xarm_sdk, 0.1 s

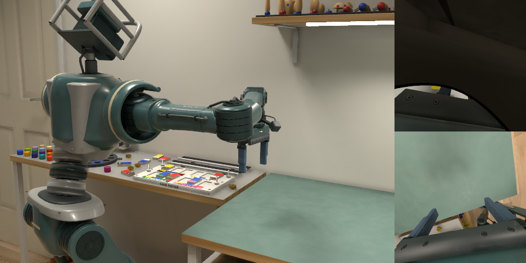R 361 -383 163, 1 -1 -100, -99 -14 0, 110. L 502 566 40, 0 0 -100, 35 -94 0, 29. Base. Camera -618 -1192 514, 66 72 -19, 74 -68 1
right.set_servo_cartesian([361.3, -382.8, 162.7, -179.7, -0.3, -81.8])
right.set_gripper_position(850)
left.set_servo_cartesian([501.7, 566.1, 39.5, -179.8, -0.2, 20.8])
left.set_gripper_position(225)
base.move(0.0, 0.0, 0.0)

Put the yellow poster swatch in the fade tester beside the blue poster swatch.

right.set_servo_cartesian([361.2, -382.9, 162.6, -179.7, -0.3, -81.8])
left.set_servo_cartesian([497.5, 545.2, 78.5, -179.8, -0.1, 20.7])
left.set_gripper_position(157)
base.move(-0.1, 0.1, 0.0)
